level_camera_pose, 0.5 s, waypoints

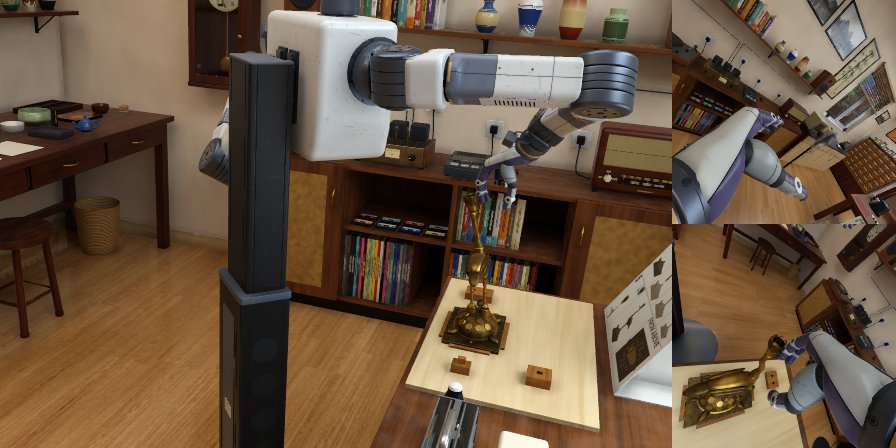R 391 451 1475, 0 100 0, -58 0 81, 50, tips 15 14 124, 23 79 126, 6 80 125, -10 40 66, -21 40 59. L -10 249 1954, 97 14 -19, -20 4 -98, 96, tips 15 12 123, 21 -106 124, 4 -106 125, -13 -107 122, -28 -104 102. Base. Camera 782, 2 34 94, 100 -6 0
R598613619500600500442500581050t500500500i500500500m500500500r500500500l500500500 L497562738597514481480504402096t500500500i500500500m500500500r500500500l500500500 B500500500

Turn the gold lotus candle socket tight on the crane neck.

R597613619501600500400500491050i502499499r500501499l500500499
